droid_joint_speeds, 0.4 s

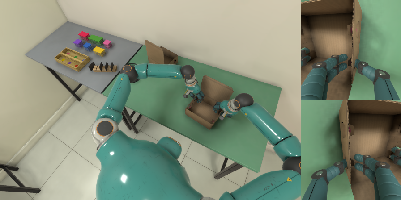R joints 92 53 -80 93 -84 63 150, 525 -83 949, 13 29 -95, 1 95 30, 11, tips 0 -13 144, 12 16 146, -12 16 146. L joints 89 48 -73 88 -86 69 144, 531 68 949, 10 -29 -95, 7 96 -28, 12, tips 0 13 144, 12 -16 146, -12 -16 147. Torso joints 480. Base. Camera 9 -126 1811, 35 41 -84, 62 -77 -13

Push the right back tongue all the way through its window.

[-0.01, 0.00, 0.00, -0.01, 0.00, 0.00, -0.01, 0.89, 0.000, -0.013, 0.004, 0.000, 0.003, 0.001, 0.000, 0.003, 0.001, -0.01, 0.00, 0.00, -0.01, 0.00, 0.00, -0.01, 0.89, 0.000, 0.011, 0.004, 0.000, -0.004, 0.001, 0.000, -0.003, 0.000, 0.002, 0.000, 0.000, 0.000]
